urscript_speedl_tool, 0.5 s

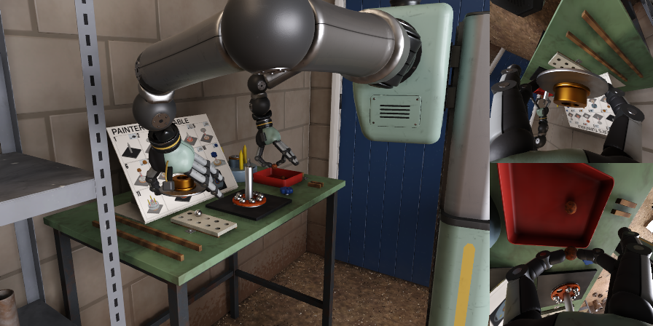R 105 351 1378, 23 96 -17, 91 -27 -31, 15, tips 0 -18 129, 23 78 145, 0 15 131, -23 86 142. L -142 256 825, 9 81 58, -100 7 5, 98, tips 0 59 145, 23 -82 144, 0 -57 147, -23 -82 144. Base. Camera 425, 0 24 97, 100 1 0

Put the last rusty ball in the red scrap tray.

speedl(in_tool([0.046, 0.009, -0.002, 0.01, 0.09, 0.12]), a=5) # right
rq_move(253) # right
set_thumb([0.000, -0.012, 0.008]) # right
set_index([0.000, 0.000, 0.000]) # right
set_middle([0.000, 0.018, 0.014]) # right
set_ring([0.000, -0.002, 0.002]) # right
speedl(in_tool([0.000, 0.000, 0.000, 0.00, 0.00, 0.00]), a=5) # left
rq_move(87) # left
set_thumb([0.000, 0.000, 0.000]) # left
set_index([0.000, 0.000, 0.000]) # left
set_middle([0.000, 0.000, 0.000]) # left
set_ring([0.000, 0.000, 0.000]) # left
set_base([0.000, 0.000, 0.000])
